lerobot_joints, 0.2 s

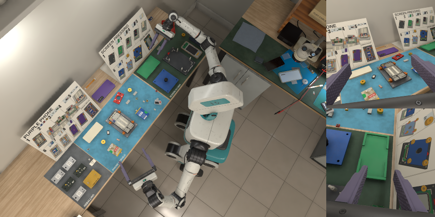R joints 53 63 -24 75 -74 99 -62, 505 -382 872, 21 64 -74, 95 -30 0, 56. L joints -1 49 60 122 -68 87 -18, 381 363 1029, 72 -65 -24, -66 -75 5, 128. Torso joints 192. Base. Camera 274 526 2499, 3 -31 -95, -94 -32 8
{"right_j1.pos": 53.1, "right_j2.pos": 63.2, "right_j3.pos": -24.1, "right_j4.pos": 75.3, "right_j5.pos": -74.3, "right_j6.pos": 99.2, "right_j7.pos": -62.5, "right_grip.pos": 43, "left_j1.pos": -1.3, "left_j2.pos": 49.3, "left_j3.pos": 60.1, "left_j4.pos": 121.9, "left_j5.pos": -68.2, "left_j6.pos": 86.9, "left_j7.pos": -17.7, "left_grip.pos": 100, "t1.pos": 192.1, "forward.pos": 0.0, "left.pos": 0.0, "turn_left.pos": 0.0}

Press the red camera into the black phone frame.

{"right_j1.pos": 55.7, "right_j2.pos": 64.8, "right_j3.pos": -24.6, "right_j4.pos": 66.4, "right_j5.pos": -75.5, "right_j6.pos": 104.0, "right_j7.pos": -70.5, "right_grip.pos": 43, "left_j1.pos": -1.3, "left_j2.pos": 49.3, "left_j3.pos": 60.1, "left_j4.pos": 121.9, "left_j5.pos": -68.2, "left_j6.pos": 86.8, "left_j7.pos": -17.7, "left_grip.pos": 100, "t1.pos": 192.1, "forward.pos": -0.1, "left.pos": 0.0, "turn_left.pos": 0.0}
